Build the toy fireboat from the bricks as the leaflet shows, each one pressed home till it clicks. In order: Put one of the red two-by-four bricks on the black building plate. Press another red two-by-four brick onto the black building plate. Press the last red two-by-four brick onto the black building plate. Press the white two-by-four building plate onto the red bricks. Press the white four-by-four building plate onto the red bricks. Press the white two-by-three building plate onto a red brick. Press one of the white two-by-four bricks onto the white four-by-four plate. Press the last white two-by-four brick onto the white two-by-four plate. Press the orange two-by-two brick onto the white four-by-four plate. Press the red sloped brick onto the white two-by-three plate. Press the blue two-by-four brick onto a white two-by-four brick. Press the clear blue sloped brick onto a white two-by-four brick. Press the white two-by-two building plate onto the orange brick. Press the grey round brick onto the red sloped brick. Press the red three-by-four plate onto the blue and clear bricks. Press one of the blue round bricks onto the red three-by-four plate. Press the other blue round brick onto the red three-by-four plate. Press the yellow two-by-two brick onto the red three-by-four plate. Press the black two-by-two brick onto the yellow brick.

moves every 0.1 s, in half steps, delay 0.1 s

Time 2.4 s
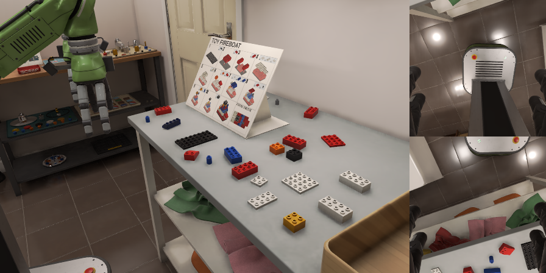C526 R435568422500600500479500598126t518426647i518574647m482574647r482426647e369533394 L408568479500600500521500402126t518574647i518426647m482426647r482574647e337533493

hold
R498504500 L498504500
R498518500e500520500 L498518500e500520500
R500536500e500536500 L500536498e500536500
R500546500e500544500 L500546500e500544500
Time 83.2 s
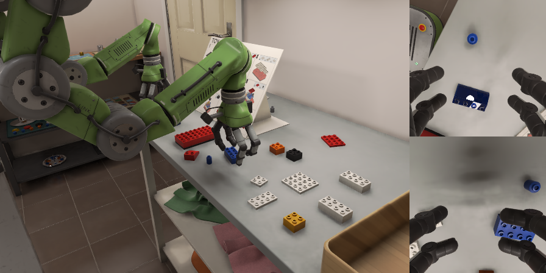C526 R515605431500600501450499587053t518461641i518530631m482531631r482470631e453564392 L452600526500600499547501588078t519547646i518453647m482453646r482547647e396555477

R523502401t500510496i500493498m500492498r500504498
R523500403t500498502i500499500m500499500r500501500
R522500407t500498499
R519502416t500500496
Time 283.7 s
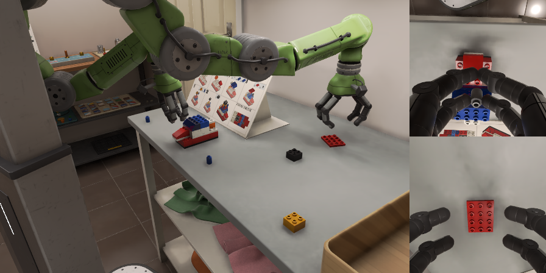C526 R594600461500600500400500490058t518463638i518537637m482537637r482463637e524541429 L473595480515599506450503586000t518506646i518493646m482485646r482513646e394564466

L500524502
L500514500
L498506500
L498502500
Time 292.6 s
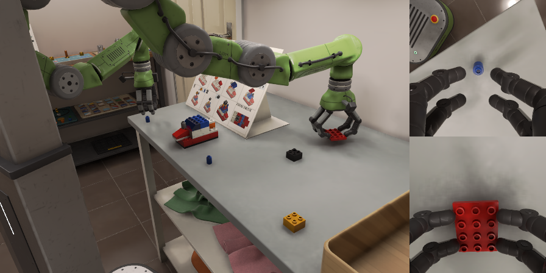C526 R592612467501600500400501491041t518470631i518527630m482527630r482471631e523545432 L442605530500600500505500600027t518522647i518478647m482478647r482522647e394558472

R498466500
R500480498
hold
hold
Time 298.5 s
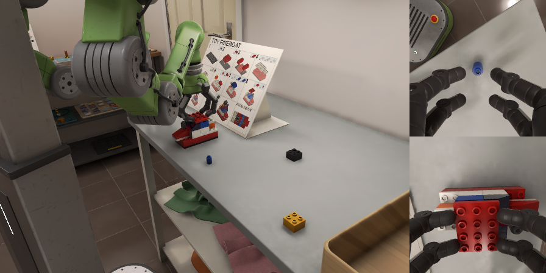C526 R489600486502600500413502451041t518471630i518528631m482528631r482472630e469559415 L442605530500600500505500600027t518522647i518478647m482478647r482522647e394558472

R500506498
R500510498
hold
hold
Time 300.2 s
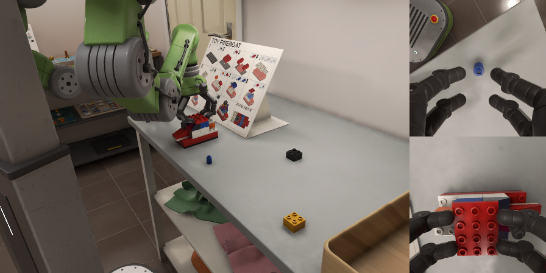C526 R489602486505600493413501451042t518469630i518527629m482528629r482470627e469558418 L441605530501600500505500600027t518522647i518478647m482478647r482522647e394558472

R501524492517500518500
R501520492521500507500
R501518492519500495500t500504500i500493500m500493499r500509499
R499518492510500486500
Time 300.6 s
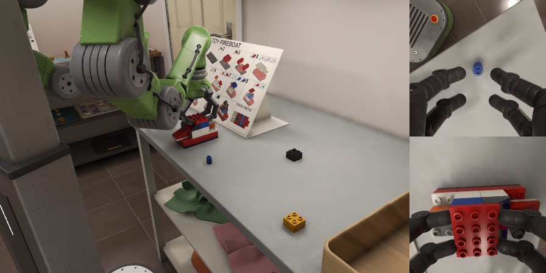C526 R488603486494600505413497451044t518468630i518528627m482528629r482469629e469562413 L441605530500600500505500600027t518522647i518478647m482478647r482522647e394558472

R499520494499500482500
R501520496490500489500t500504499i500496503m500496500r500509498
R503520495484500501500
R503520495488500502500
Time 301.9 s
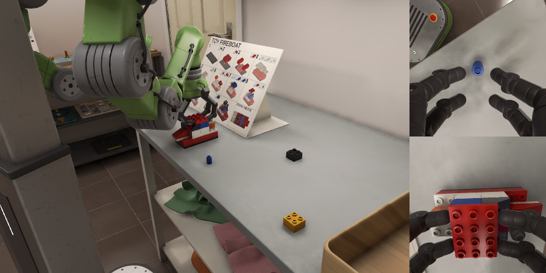C526 R488603486501600501413501451046t518466632i518528627m482529627r482466631e468562414 L443610530500600500505500600027t518522647i518478647m482478647r482522647e394560472

R498498498t500499502 L498514498t500497500i500503500m500503500r500497500
R498496498500500500500t500500499i500501501 L498510498t500495500i500505500m500505500r500495500
L500506498t500495500i500505500m500505500r500495500
R500496498 L500502498t500495500i500505500m500506500r500495500
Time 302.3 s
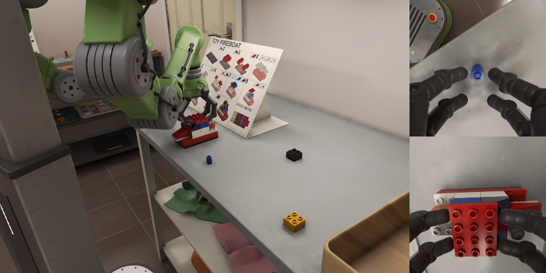C526 R488603486501600500413501451049t518465634i518529629m482530629r482465634e468561414 L443613530500600500505500600020t518518647i518481647m482481647r482519647e394562472

Lt500495500i500505500m500506500r500495500
R498494498i500501502m500502502 Lt500495500i500505500m500506500r500495500
R498490498t500501500i500503504m500503504 Lt500497500i500502500m500506500r500495500
R500478498i500502503m500502503 Lt500501500i500500499m500506500r500494500
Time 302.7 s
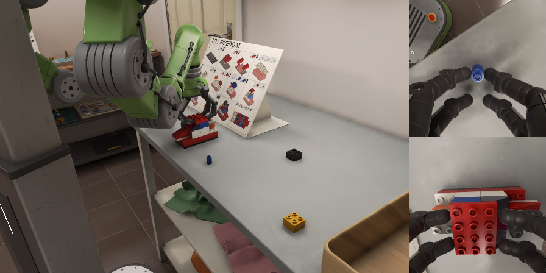C526 R488602486501600501413501451050t518465634i518530630m482531630r482465634e468561414 L443613530500600500505500600012t518514647i518485647m482488647r482514647e394562472

R500468498 Lm500506500r500494500
R500462498i500501501m500501501 Lm500506500r500494500
R504464497i500502501 Lt500498500m500502500r500497500
R528464500498510500500i500502501 L500492498t500489495i500514495m500513493r500487493
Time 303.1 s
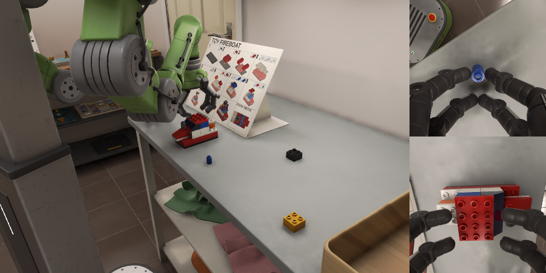C526 R488595486501600501413502451051t518466634i518533632m482533633r482465634e468557415 L443613530500600500505500600014t518515647i518485646m482494647r482508647e394562472

R558466497498520500500i500501501m500501501 L500482498t500480491i500526488m500525485r500475485
R581478489500524500500i500501501e518464511 L500470498t500475486i500535480m500533476r500467477e500498502
R594490483500528500500 L500460498m500532478r500469479
R599500474500530500500 L500462498t500477487i500533481
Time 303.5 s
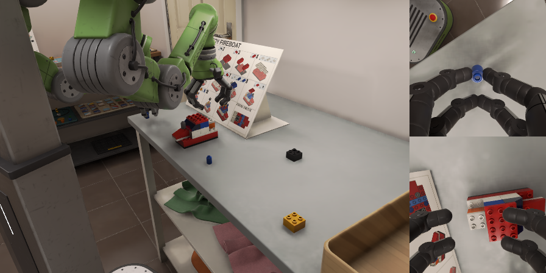C526 R502589484501600500406500465052t518466634i518534634m482534634r482465634e471551417 L443608530501600500505500600009t518512646i518487646m482496645r482505645e394561472

R598504466500528498500 L500472498t500477488m500531479
R595508459500528498500 L500484500
R592510455500530498500
R589510449500528498500 L498500498
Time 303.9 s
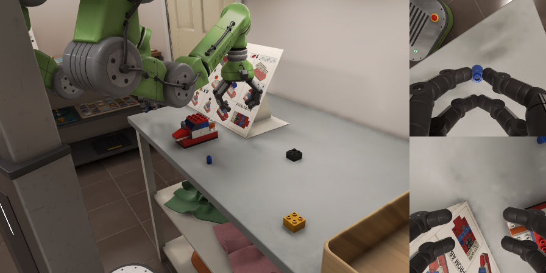C526 R524590477500600499401500486053t518466634i518535634m482534634r482465634e477550419 L443603530501600500505500600008t518511646i518487646m482496645r482505645e395559473

R584510442500528498500
R579512437500528498500
R576514431500528498500
R571514426500530498500
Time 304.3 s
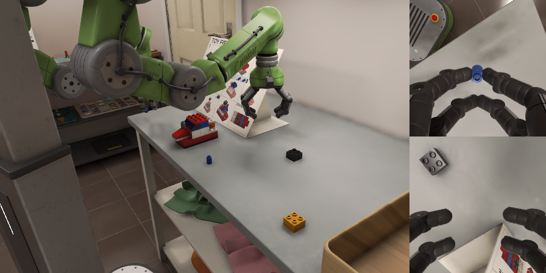C526 R542593464500600499400500508053t518466634i518535634m482534634r482465634e483551418 L443603530500600500505500600008t518511646i518487646m482496645r482505645e395559473

R565514423500530498500
R560516418500528498500
R555516414500528498500
R546516410500528498500
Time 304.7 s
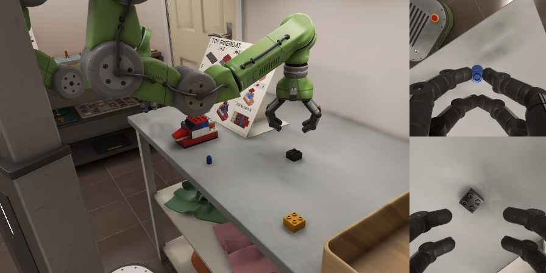C526 R556597446499600500405499530053t518466634i518535634m482534634r482465634e489553415 L443603530500600500505500600008t518511646i518487646m482496645r482505645e395559473

R538516405498528498500
R527516405498528498500
R519516402498530498500
R502516398500530500500
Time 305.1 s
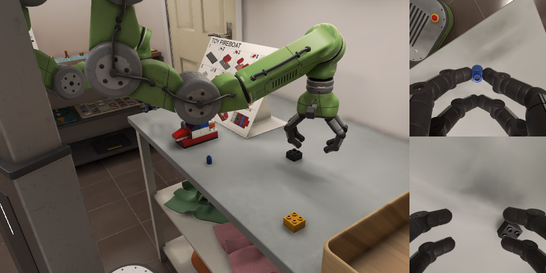C526 R564600425500600500413500550053t518466634i518535634m482534634r482465634e491555410 L443603530500600500505500600008t518511646i518487646m482496645r482505645e395559473

R486514401500528500500
R468512404498528498500
R453510408498528498500
R442506414498528500500
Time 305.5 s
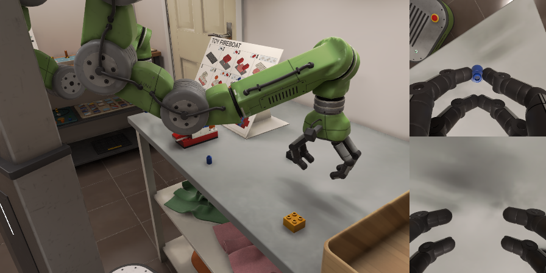C526 R560604403500600500427500568053t518466634i518535634m482534634r482465634e487558404 L443603530500600500505500600008t518511646i518487646m482496645r482505645e395559473

R438504419498528502500
R439502423498528500500
R444502430498524500500
R457502446498518502500 Lt500478488i500534480
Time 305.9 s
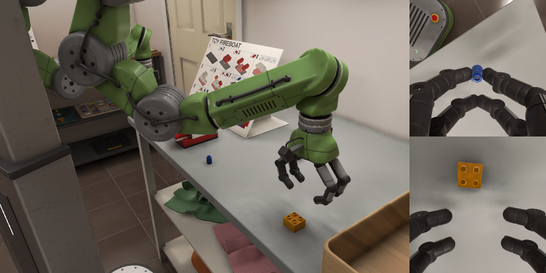C526 R547605386501600500443500582053t518466634i518535634m482534634r482465634e475560402 L443603530500600500505500600008t518511646i518487646m482496645r482505645e395559473

R470502464498512502500
R483500482498506500500
R493500495500502500500
hold
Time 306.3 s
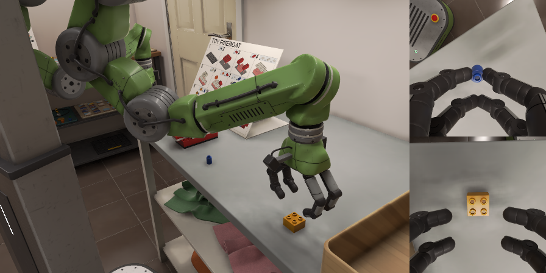C526 R542605379500600500449500586053t518466634i518535634m482534634r482465634e471560402 L443603530500600500505500600008t518511646i518487646m482496645r482505645e395559473

hold
hold
Rt500495505i500505505m500505505r500495505
Rt500485510i500517511m500518511r500483511
Rt500470513i500528513m500528513r500472513
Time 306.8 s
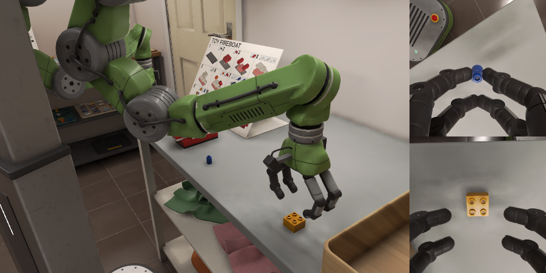C526 R542605379500600500449500586059t518463637i518538637m482537637r482462637e471560402 L443603530500600500505500600008t518511646i518487646m482496645r482505645e395559473

Rt500469508i500532508m500532508r500469508
Rt500480503i500519503m500519503r500481503
Rt500489499i500511499m500511499r500489499 Lm500530479r500470479
Lm500529479r500471479
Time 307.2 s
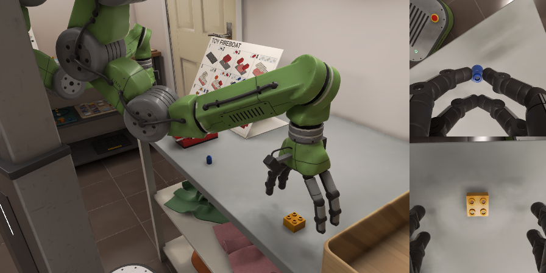C526 R542605379500600500449500586125t518430647i518571647m482571647r482430647e471560402 L443603530500600500505500600008t518511646i518487646m482496645r482505645e395559473

Rt500496499 Lt500478489
Rt500499500 Lm500528479r500472480
Rt500506500i500497500m500497500r500503500e504510499 L500496498500502500500e502508502
Rt500513500i500491500m500491500r500508500 L510480486500506500500m500529480r500471481
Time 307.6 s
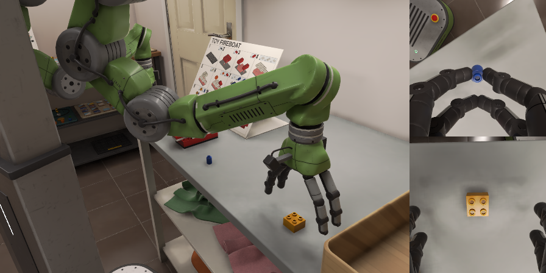C526 R542605379500600500449500586126t518426647i518573647m482573646r482427647e471560402 L443603530500600500505500600008t518512646i518487646m482496645r482505644e395559473

Rt500512500i500488500m500488500r500512500 L526464472500510500500
Rt500509500i500489500m500489500r500511500 L542456457500516500500
Rt500506500i500489500m500489500r500511500 L554456445500520500500
Rt500505500i500489500m500488500r500511500 L563462435500520500500m500530481
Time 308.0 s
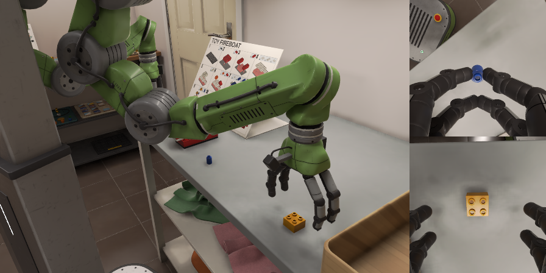C526 R542605379500600500449500586104t518440647i518560647m482560647r482440647e471561402 L450595523500600501515499599008t518512646i518487646m482496644r482505644e396557473

Rt500505500i500489500m500488500r500511500 L566472433500520498500r500470481
Rt500506500i500489500m500489500r500511500 L566484433500522498500
Rt500507500i500489500m500488500r500511500 L568490430498522498500
Rt500508500i500488500m500488500r500511500 L568494430498520498500
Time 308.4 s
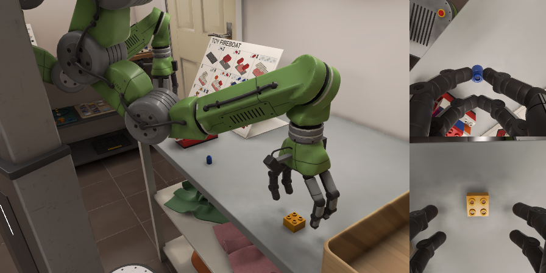C526 R542605379500600500449500586083t518447647i518547647m482546647r482453647e471561402 L465590508500600501531499595008t518512646i518487646m482496645r482505645e401553472

Rt500508500i500488500m500488500r500512500 L568496430500520498500
Rt500509500i500488500m500489500r500512500 L564498433500520498500
R498498498t500509500i500495500m500495500r500505500 L557500440498518498500
Rt500509500i500495500m500496500r500505500 L545500454498514498500
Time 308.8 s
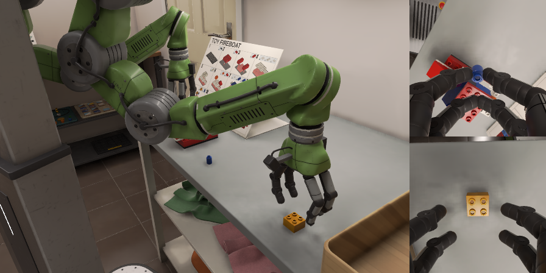C526 R542605379500600500449500586059t518458647i518533647m482533647r482466647e471561402 L480590493500600501545499589008t518512646i518487646m482496645r482505645e409553472

Rt500507500i500499500m500499500r500501500 L529498469500510498500
Rt500506499i500488498m500488498r500512498 L514498484
Rt500502500i500499500m500499500r500502500
Rt500503499i500496499m500497499r500504499
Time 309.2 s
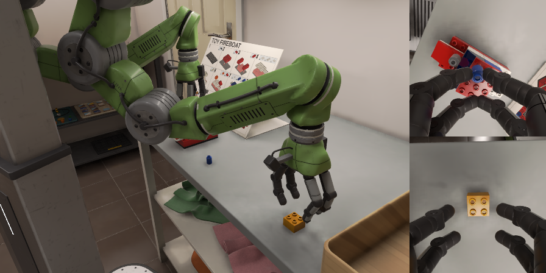C526 R542605379500600500449500586044t518467647i518527646m482527646r482473646e471561402 L486590487500600501550499587008t518512646i518487646m482496645r482505645e414552471

Rt500503500i500504500m500504500r500496500
Ri500503500m500503500r500497500 L498500500500500498500
L496504501
L494510501501500496500
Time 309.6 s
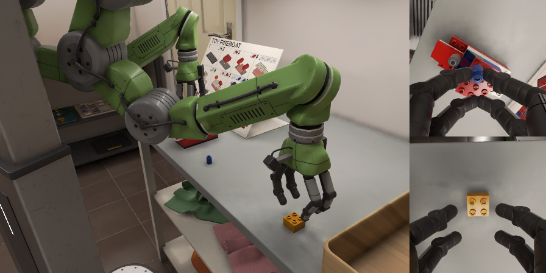C526 R542605379500600500449500586043t518470646i518529646m482529646r482471646e471561402 L486590487501600501550499587008t518512646i518487646m482496645r482505645e414553471

L496510501e491508497
L496510501e496500499
L496506501e500498500
L496504501e500502500
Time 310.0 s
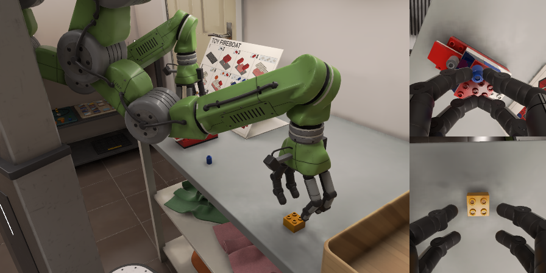C526 R542605379500600500449500586044t518470646i518530646m482530646r482470646e471561402 L486592487503600501550498587008t518512646i518487646m482496645r482505645e413554470

L498502500
L498504500
L498504500
L496504499
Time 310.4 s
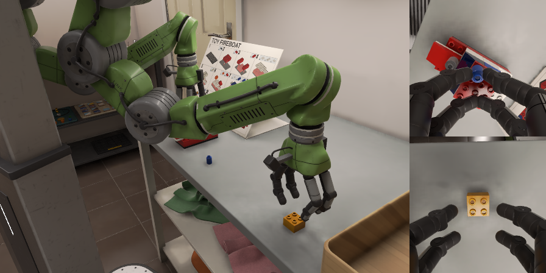C526 R542605379500600500449500586044t518470646i518530646m482530646r482470646e471561402 L486593487503600501550498587008t518512646i518487646m482496645r482505645e412555470

L496510499
L496516499
hold
hold
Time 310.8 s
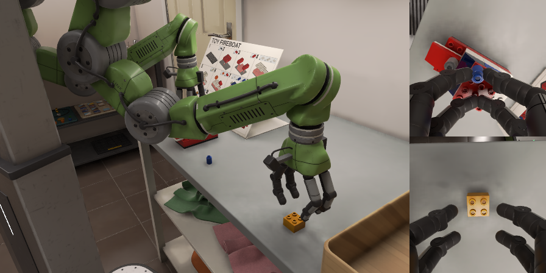C526 R542605379500600500449500586044t518470646i518530646m482530646r482470646e471561402 L486594487503600502550497587008t518512646i518487645m482496645r482505645e412556470

L496508501t500483492i500526486m500524486r500476487
L496504501t500494497i500510496m500509496r500491496
L496502501t500501500i500500501m500499500r500501500
L498500500t500501500i500499500m500499500
Lt500501500i500498500m500499500r500501500
L498498500t500502500m500498500r500502500
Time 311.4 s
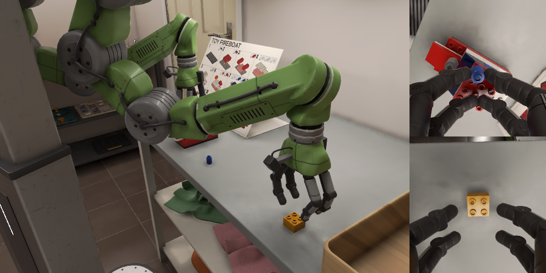C526 R542605379500600500449500586044t518470646i518530646m482530646r482470646e471561402 L486594487503600501550498587013t518514646i518485646m482493646r482508645e412555470

Lt500506500i500495500m500493500r500507500
L498496498t500510500i500489500m500486500r500513500
L498492498t500506500m500487501r500513501
L498488500t500503500i500495501m500490501
L498478500i500501501
